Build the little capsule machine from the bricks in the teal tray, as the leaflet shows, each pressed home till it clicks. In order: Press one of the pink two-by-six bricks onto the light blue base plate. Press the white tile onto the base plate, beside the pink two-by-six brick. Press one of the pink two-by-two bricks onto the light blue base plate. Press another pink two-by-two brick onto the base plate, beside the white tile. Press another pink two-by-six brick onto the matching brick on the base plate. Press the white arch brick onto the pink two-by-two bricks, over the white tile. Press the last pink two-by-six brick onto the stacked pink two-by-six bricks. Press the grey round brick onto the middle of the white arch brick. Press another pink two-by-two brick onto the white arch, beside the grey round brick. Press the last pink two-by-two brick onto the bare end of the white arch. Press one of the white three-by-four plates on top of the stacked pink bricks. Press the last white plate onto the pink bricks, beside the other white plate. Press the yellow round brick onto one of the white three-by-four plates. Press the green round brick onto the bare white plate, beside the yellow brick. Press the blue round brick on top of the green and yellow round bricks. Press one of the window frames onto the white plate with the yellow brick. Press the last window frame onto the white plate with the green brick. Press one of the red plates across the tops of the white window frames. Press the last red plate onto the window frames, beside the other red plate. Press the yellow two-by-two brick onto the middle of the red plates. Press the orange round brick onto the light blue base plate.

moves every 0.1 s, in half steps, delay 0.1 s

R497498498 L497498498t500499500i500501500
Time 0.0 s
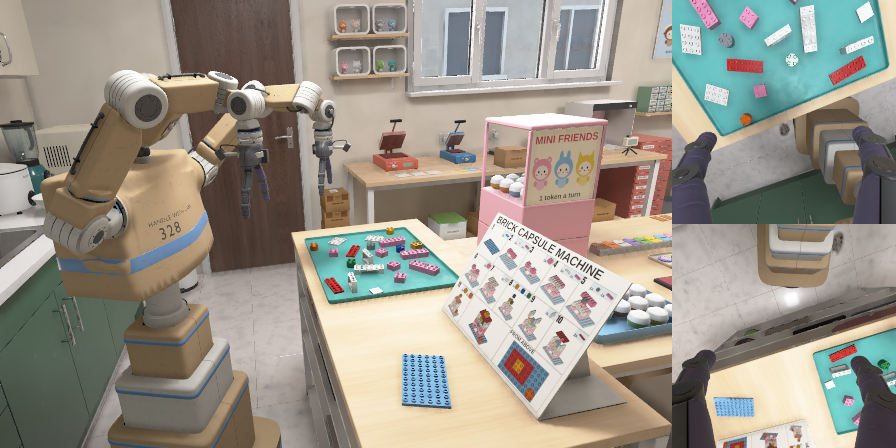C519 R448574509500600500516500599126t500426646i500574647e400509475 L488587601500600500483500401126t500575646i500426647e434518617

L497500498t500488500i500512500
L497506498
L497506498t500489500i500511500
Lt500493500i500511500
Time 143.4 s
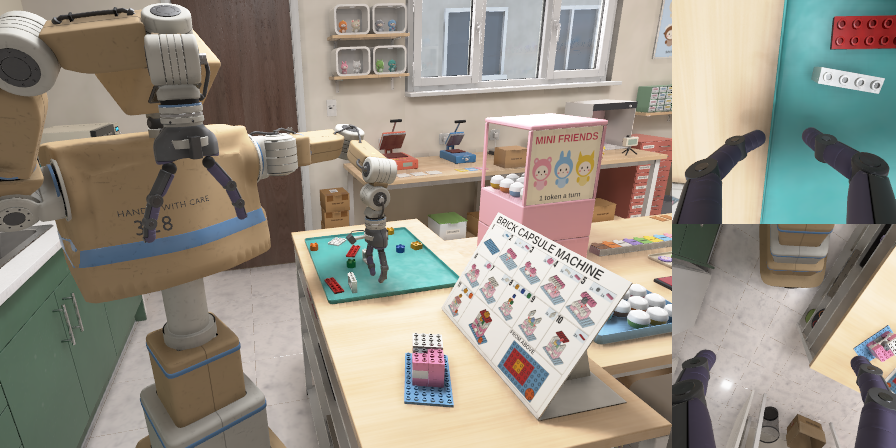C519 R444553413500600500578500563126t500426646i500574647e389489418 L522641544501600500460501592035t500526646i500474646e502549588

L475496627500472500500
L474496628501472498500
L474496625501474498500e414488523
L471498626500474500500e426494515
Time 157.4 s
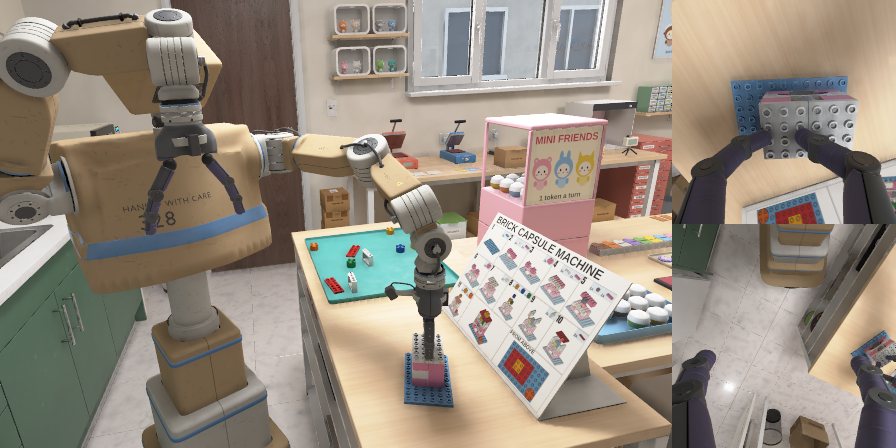C519 R441553422500600500580500560126t500426646i500574647e387490429 L542636444501600500516500599022t500518645i500480646e517547489

hold
L497522505i500523492
L495516504t500489497i500517495
L495508504t500498500i500506499
L497496505500500500500t500504501i500498501
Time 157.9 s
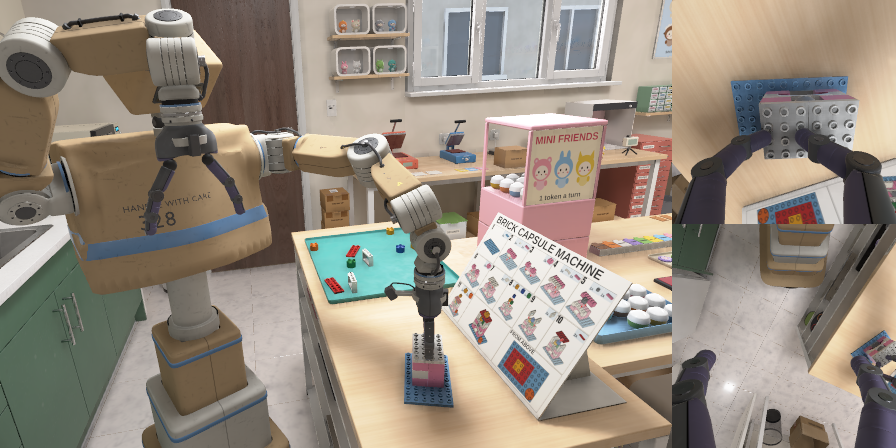C519 R442553422500600500580500560126t500426646i500574647e387490429 L541636444501600500516500599022t500519645i500480646e518547489

L499478512t500505501i500497501
L503464527t500499500i500502500
L515468562t500492498i500511497
L529484595t500486495i500519493
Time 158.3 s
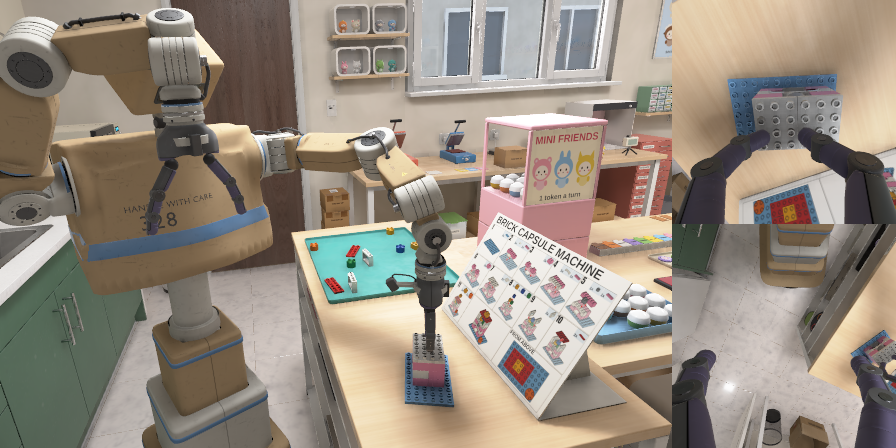C519 R442553422500600500580500560126t500426646i500574647e387490430 L544632451501600500516500599019t500518645i500482646e523542498

L538496617t500500501i500501501
L540502621
L541504623t500506503e529496603
L539504619e516496589
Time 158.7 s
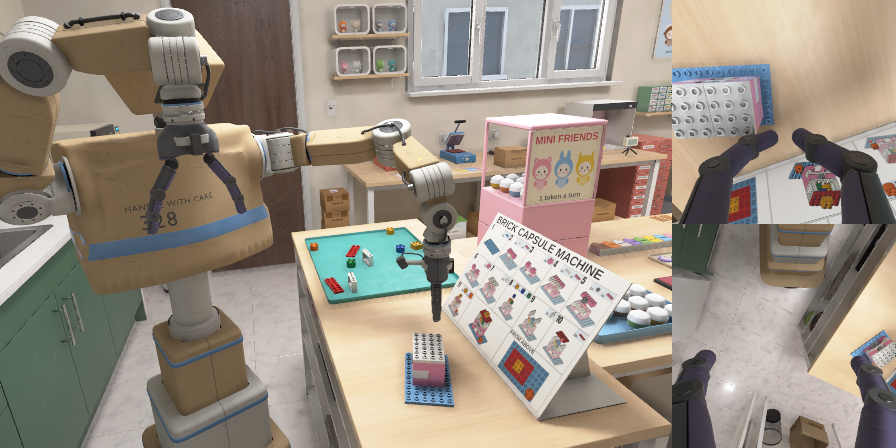C519 R442553422500600500580500560126t500426646i500574647e387490429 L553632476501600499516500599016t500517646i500484646e533541523

L538504621
L539502619
L537504626503502499500
L531504624503508499500
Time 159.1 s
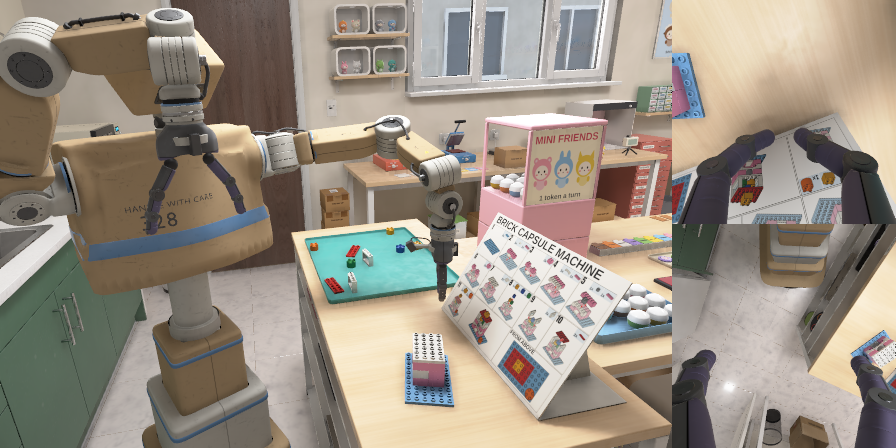C519 R442553422500600500580500560126t500426646i500574647e387490429 L562634503501600500516500599018t500518646i500483647e533542544

L524506626501520498500
L519504623500532500500
L514504624502540501500
L509504628503544499500
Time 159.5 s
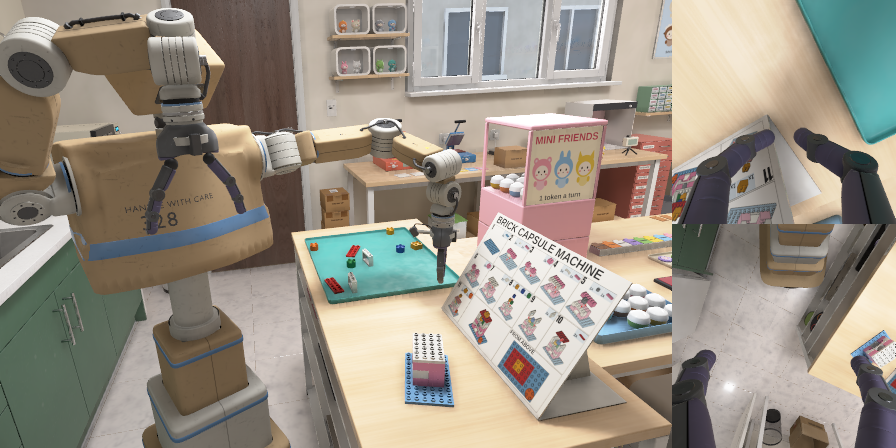C519 R442553422500600500580500560126t500426646i500574647e387490429 L566635527501600499533501594018t500518646i500483647e530545559

L501506628501548498500
L495504623501548498500
L489504624503550499500e464518558
L486504625503552499500e467504548
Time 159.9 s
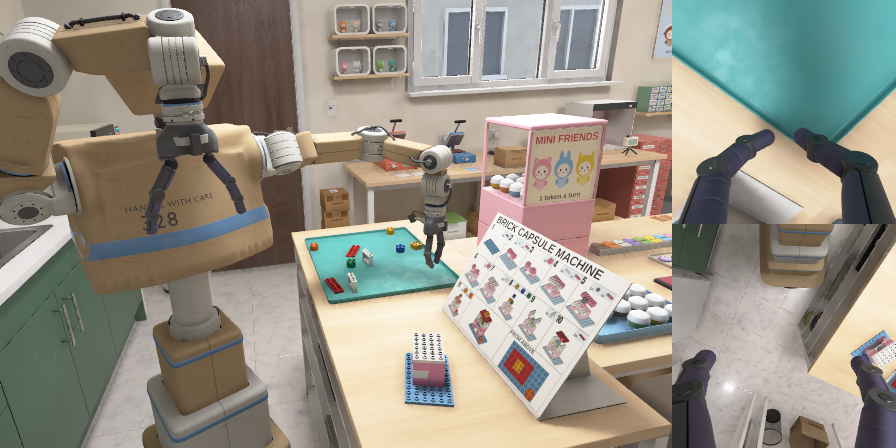C519 R442553422500600500580500560126t500426646i500574647e387490429 L566637558501600499568501574018t500518646i500483647e520552579

Re504500501 L484504625503552499500e470490540
L484504621503550499500e477482530
L484502625503548499500e482478522
L486502622501546498500e490484510
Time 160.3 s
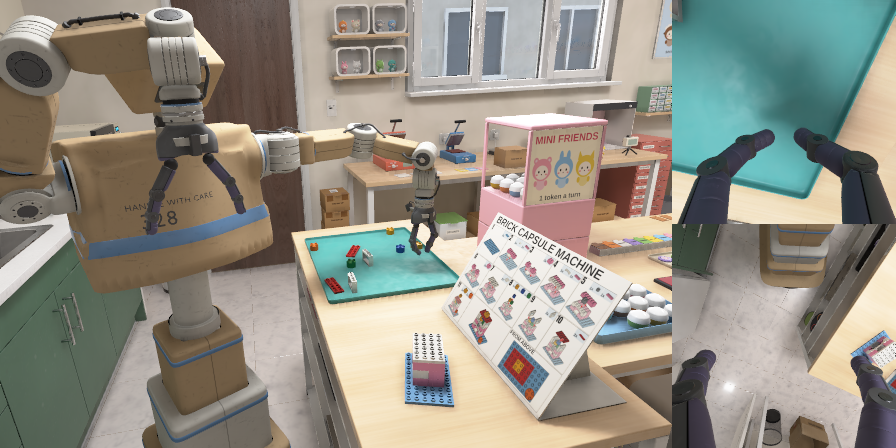C519 R442553422500600500580500560126t500426646i500574647e387490428 L564639582500600500588500547018t500518646i500483647e514550586

L485502623501542498500
L484504613501536498500
L486502587501526498500
L492498558503516499500
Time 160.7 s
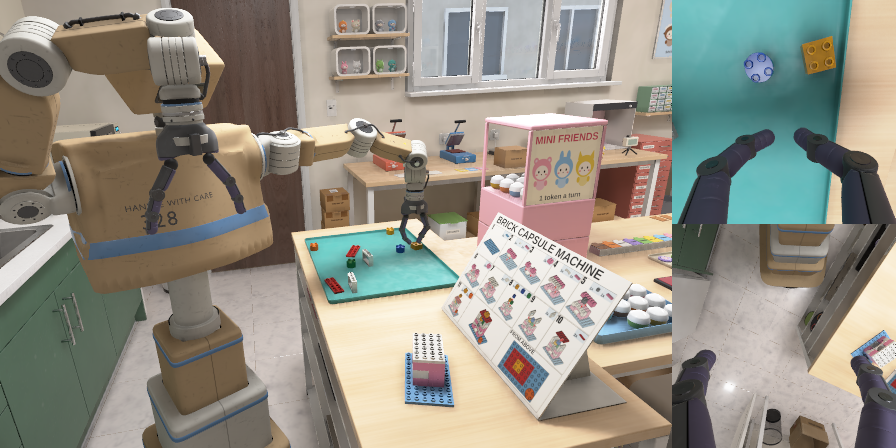C519 R442553422500600500580500560126t500426646i500574647e387490429 L561640608500600499598500520018t500518646i500483647e514548587

L494496530503508499500
hold
hold
hold
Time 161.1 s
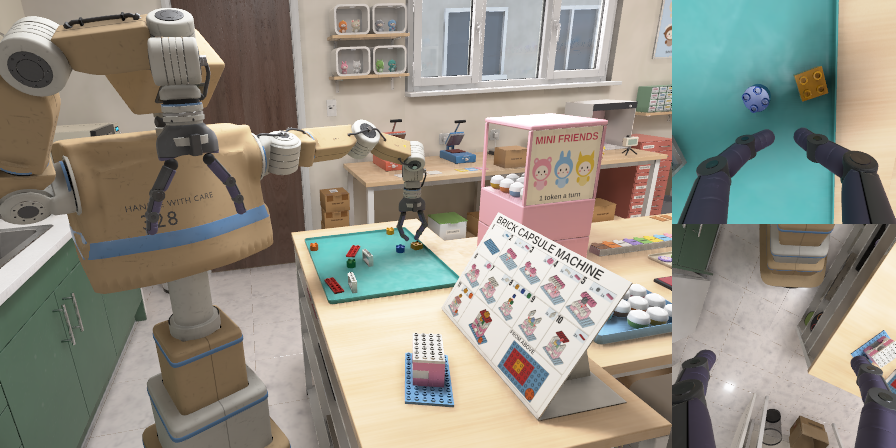C519 R442553422500600500580500560126t500426646i500574647e387490429 L560640613500600500599500515018t500518646i500483647e515549585

hold
hold
L496496495
hold
L495494497
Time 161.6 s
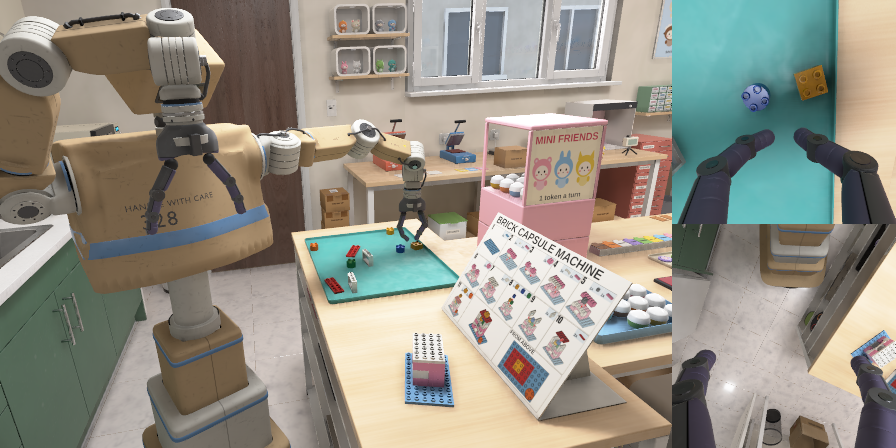C519 R442553422500600500580500560126t500426646i500574647e387490429 L560640613500600500599500515018t500518646i500483647e515549585

hold
hold
hold
B496502500
B487506500
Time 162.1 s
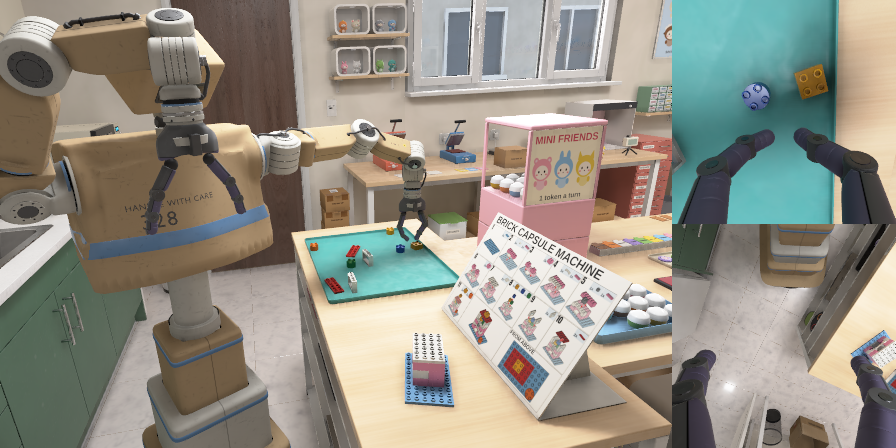C519 R442553422500600500580500560126t500426646i500574647e387490429 L560640613500600500599500515018t500518646i500483647e515549586

B477510500
B468514500
B461517500
B454520499
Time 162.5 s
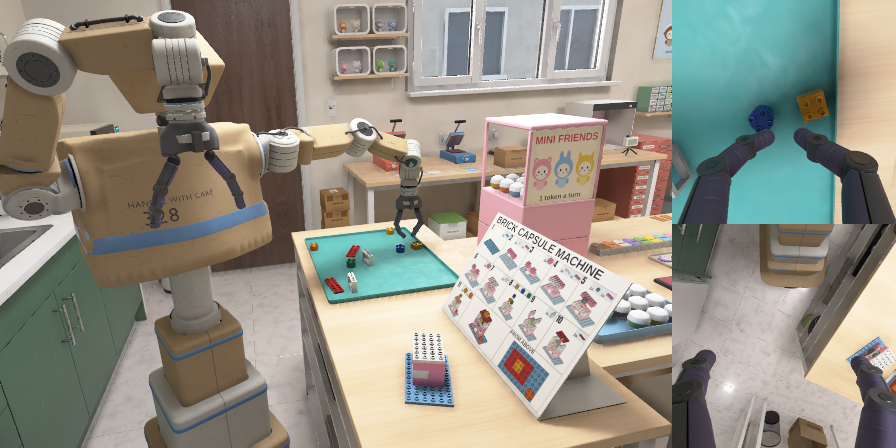C519 R440553432500600500580500560126t500426646i500574647e384490439 L558640623500600500599500515018t500518646i500483647e512549596

L498496496 B450522499
B449522500
B451522500
B453521500
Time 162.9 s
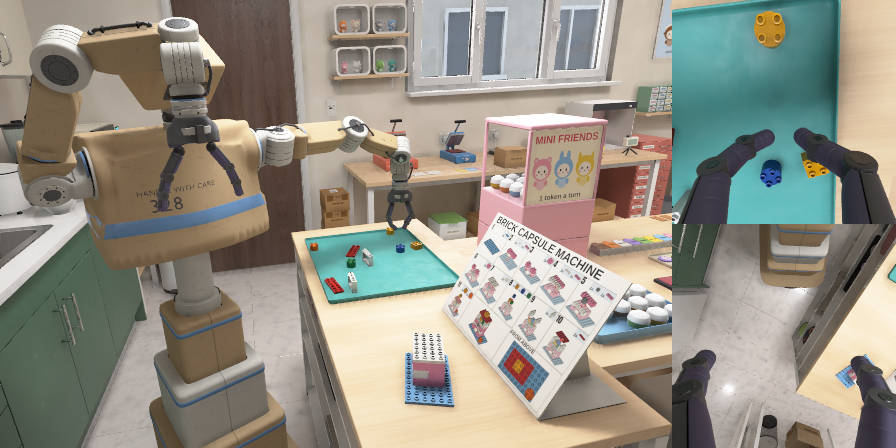C519 R434553454500600500580500560126t500426646i500574647e379490461 L553640645500600500599500515018t500518646i500483647e507549617

B459518500
B466515500
B476511500
B485507500
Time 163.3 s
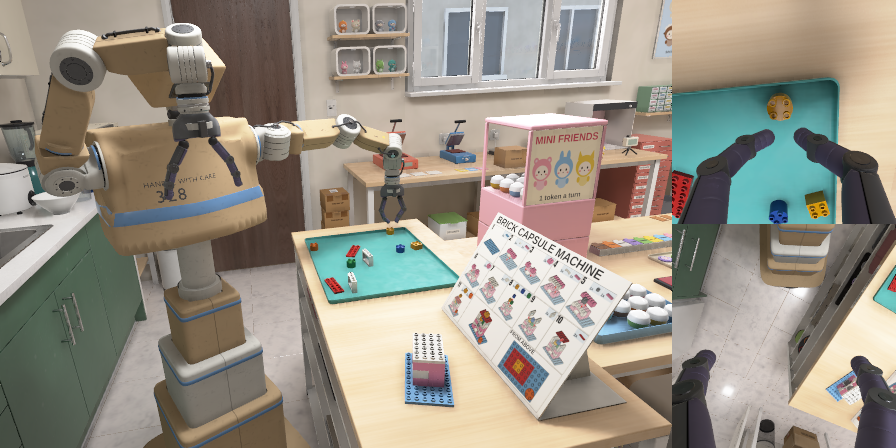C519 R430553474500600500580500560126t500426646i500574647e375490480 L549640664500600500599500515018t500518646i500483647e503548637

hold
hold
hold
hold
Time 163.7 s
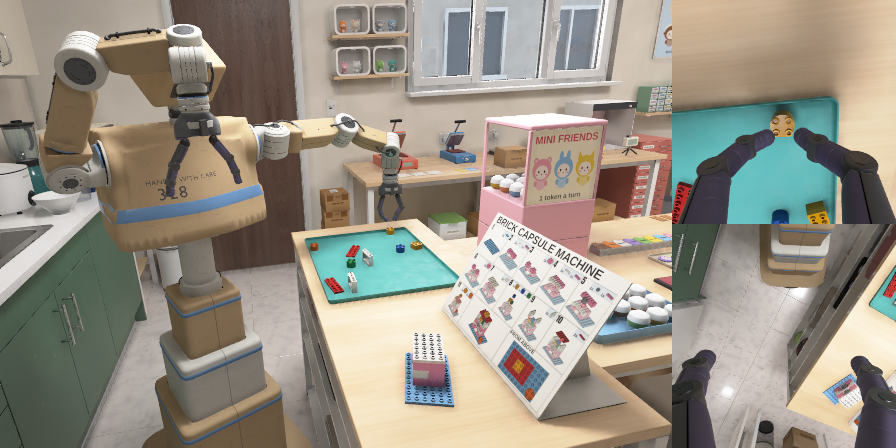C519 R429553477500600500580500560126t500426646i500574647e374490484 L548640668500600500599500515018t500518646i500483647e502548641

hold
hold
hold
hold
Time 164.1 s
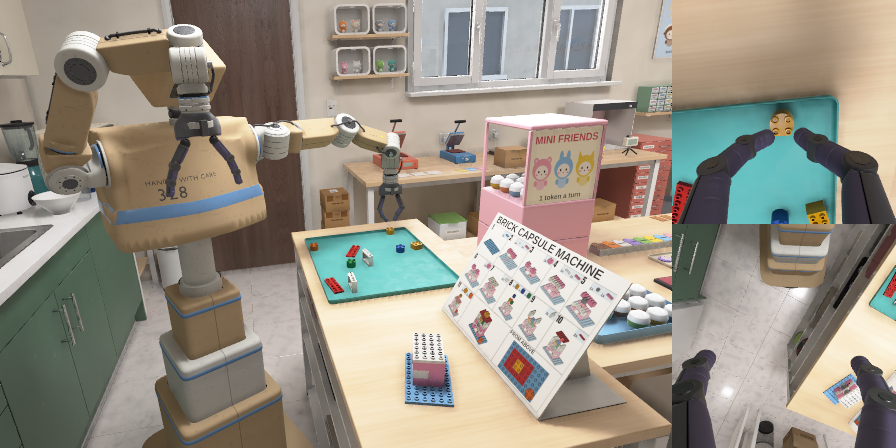C519 R429553477500600500580500560126t500426646i500574647e374490484 L548640668500600500599500515018t500518646i500483647e502549641

L495510494
L492524490
L492526490
L493520495t500495500i500505500
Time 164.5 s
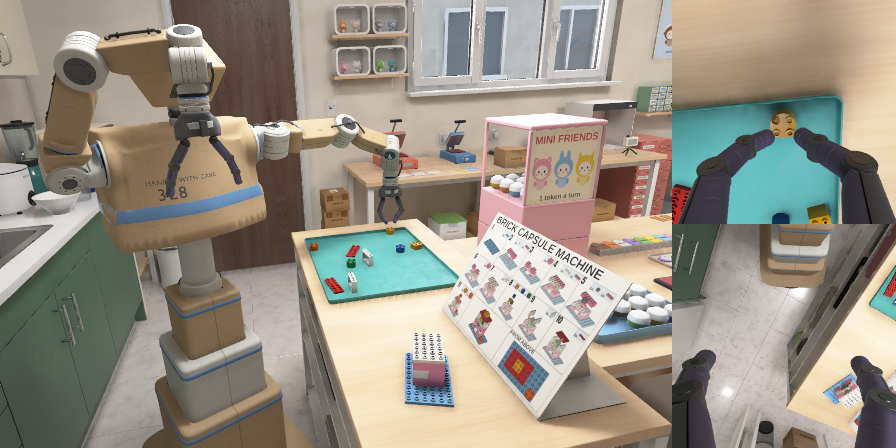C519 R429553477500600500580500560126t500426646i500574647e374490484 L548643667500600500599500515018t500518646i500483647e502549641

L495512497
L496506499t500495500i500506500
Lt500495500i500506500
Lt500495500i500506500
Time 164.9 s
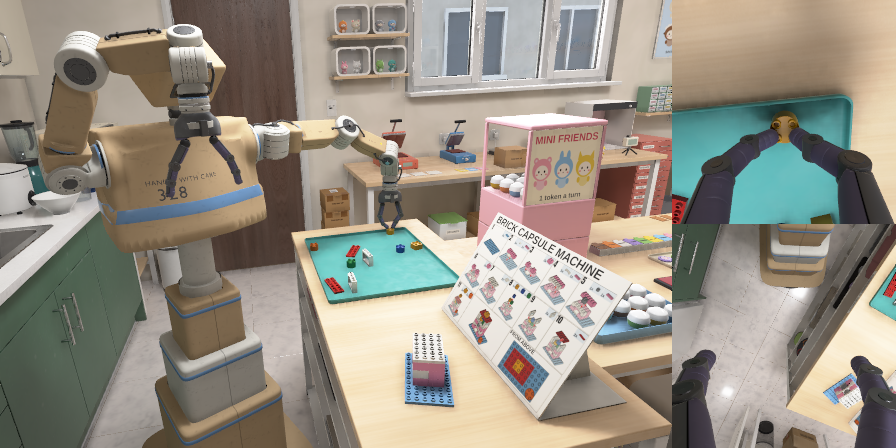C519 R429553477500600500580500560126t500426646i500574647e374490484 L547648666500600500599500515007t500512646i500488647e502550640

Lt500494500i500501500
Lt500494497i500509496
Lt500489494i500518491
Lt500485491i500525486
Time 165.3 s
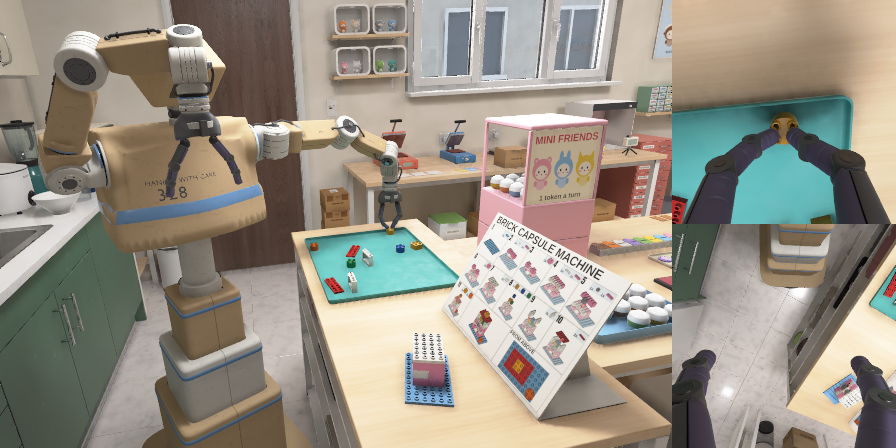C519 R429553477500600500580500560126t500426646i500574647e374490484 L547648666500600500599500515006t500511647i500488648e502550641

L497494498t500490495i500517492
L496482495t500493497i500513495
L497470491
L503468471500502500500
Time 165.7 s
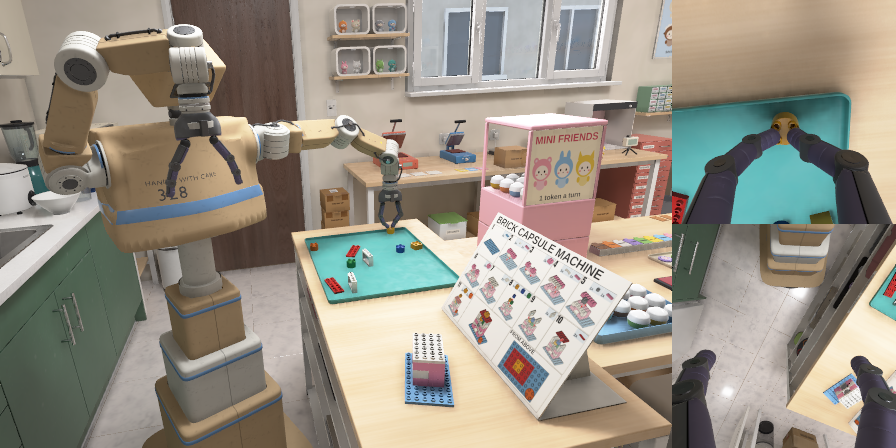C519 R429553477500600500580500560126t500426646i500574647e374490484 L548645665500600500599500515006t500511646i500489648e502549641

L510470446t500492497i500514494
L515478433500502500500t500490496i500516493
L518486425499504502500t500489495i500518491
L518488422499504502500t500490496i500516493
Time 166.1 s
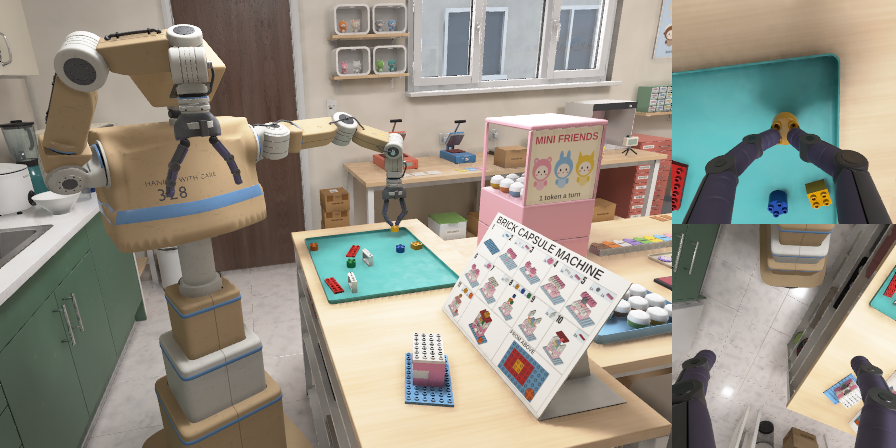C519 R429553477500600500580500560126t500426646i500574647e374490484 L552640652500600500599500512006t500511646i500489648e503547640

L518490422t500493497i500512495
L518490422500504500500
L518488422
L519488423498504499500
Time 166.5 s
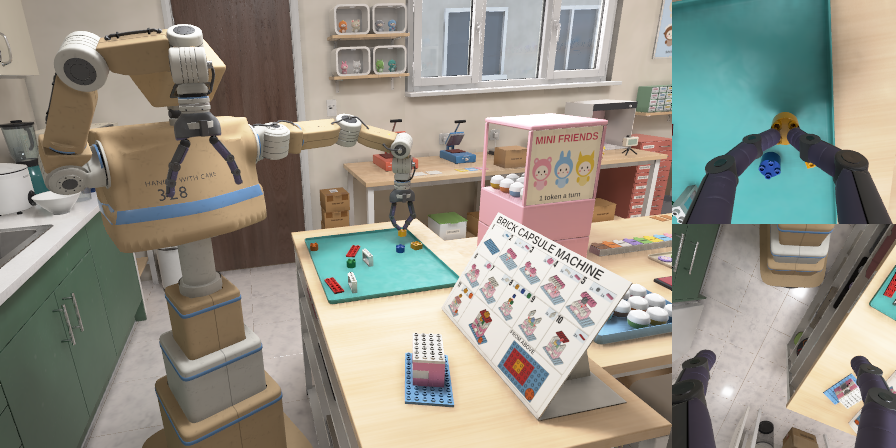C519 R429553477500600500580500560126t500426646i500574647e374490484 L556639635500600501600500510006t500511646i500489648e506548636

L520490422498504499500
L518490422500504500500
L518488422500504500500
L516488424500504500500
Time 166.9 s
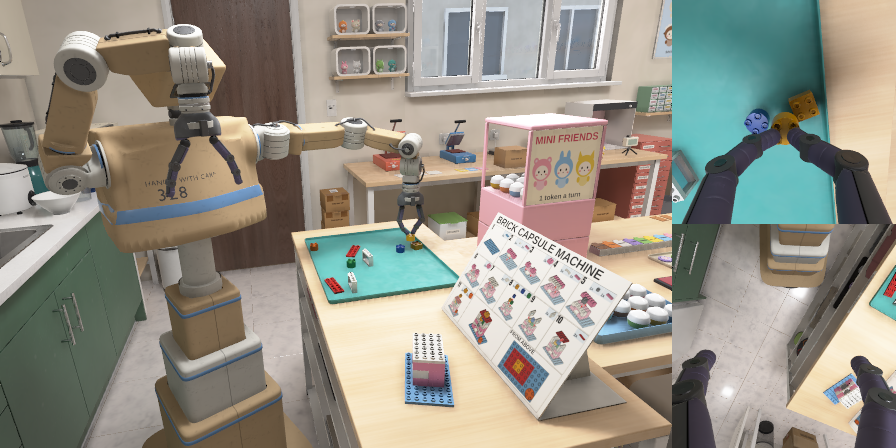C519 R429553477500600500580500560126t500426646i500574647e374490484 L561637620500600500600500507006t500511646i500489648e510550630

L515488423500506500500
L510488422500506500500
L506488421500504500500e520498446
L503488422500504500500e519494445
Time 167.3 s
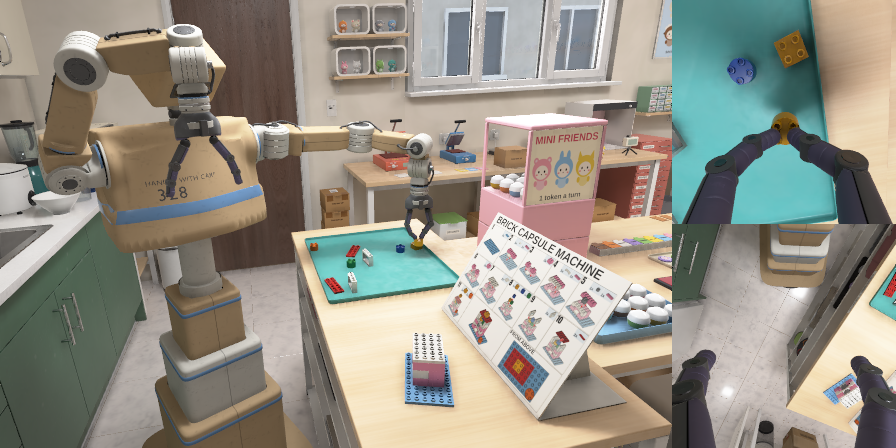C519 R429553477500600500580500560126t500426646i500574647e374490484 L565635603500600500600500503006t500511646i500489648e516552619

L500488422500504500500e517492444
L493488422500504500500e515492447
L490488420498506499500e511490452
L484488421498506499500e509486455
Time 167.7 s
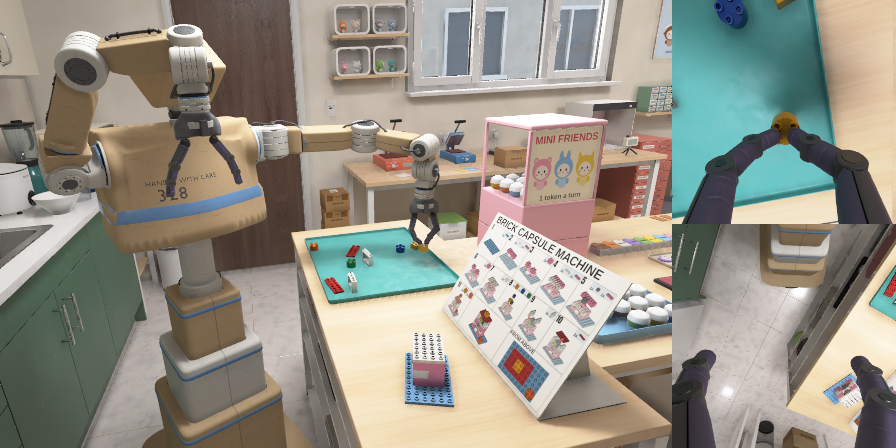C519 R429553477500600500580500560126t500426646i500574647e374490485 L565633585500600500600500500006t500511646i500489648e519550609

L482488421500506500500e507484449
L476488425500504500500e506484453
L474488426500504500500e508484454
L468488427500504500500e503482453
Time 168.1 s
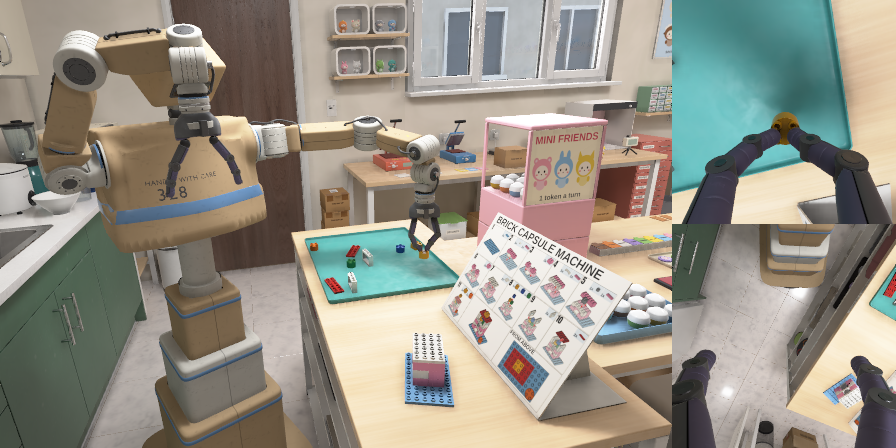C519 R429553477500600500580500560126t500426646i500574647e374490484 L562632568500600500600500496006t500511646i500489648e521546600

L467488428498504499500e499482456
L463488430497506501500e498492457
L460488431499506502500e499494453
L460488431500504500500e497492449
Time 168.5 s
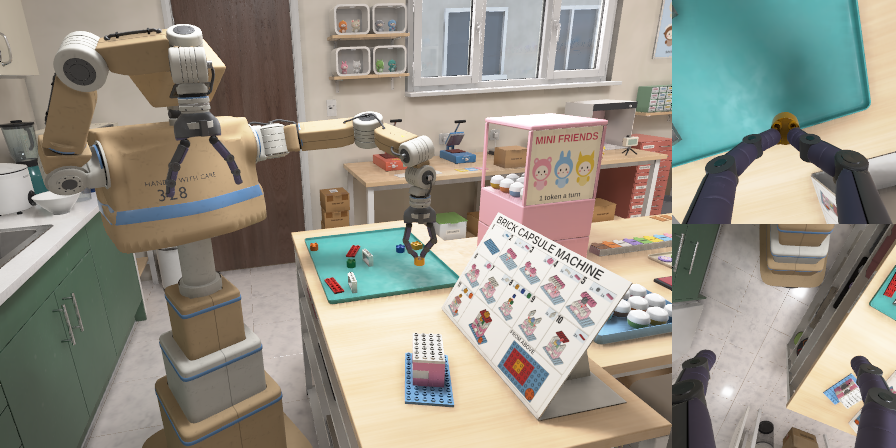C519 R429553477500600500580500560126t500426646i500574647e374490484 L554630550500600500600500492006t500511646i500489648e521542589

L459488430500504500500e495490448
L459488433500504500500e491492443
L459488430499504502500
L459490433499504502500
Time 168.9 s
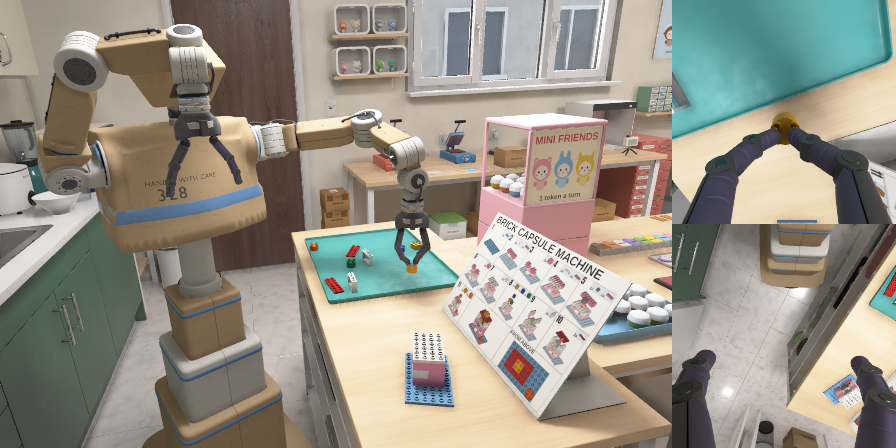C519 R429553477500600500580500560126t500426646i500574647e374490484 L546628534500600500599500489006t500511646i500489648e520540578

L458490431498504499500
L459488430498504499500e478486436
L459488430
L461486434500502500500
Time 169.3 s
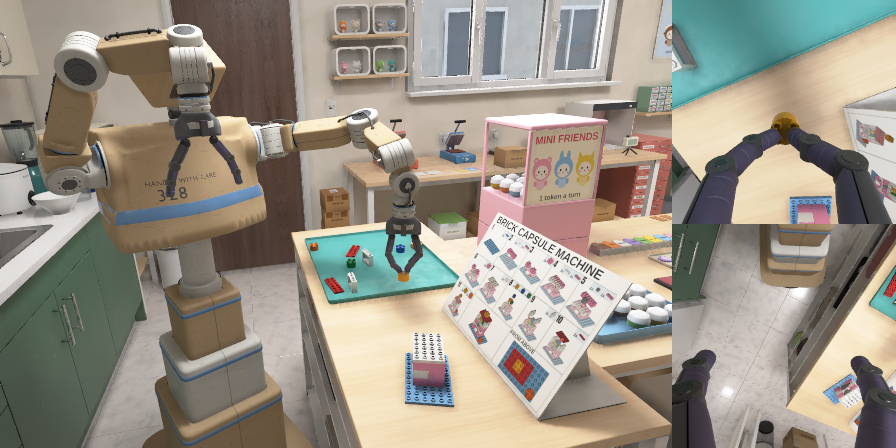C519 R429553477500600500580500560126t500426646i500574647e374490485 L538626519500600500599500486006t500511646i500489648e516538565

L463488440500504500500
L470492452
L478494468
L488494486
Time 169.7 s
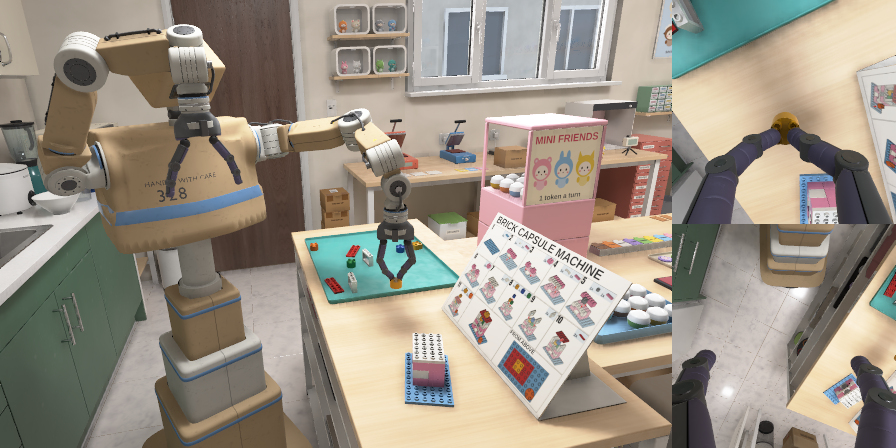C519 R429553477500600500580500560126t500426646i500574647e374490485 L532625509500600500599500484006t500511646i500489648e512538556

hold
hold
hold
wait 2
L498498503
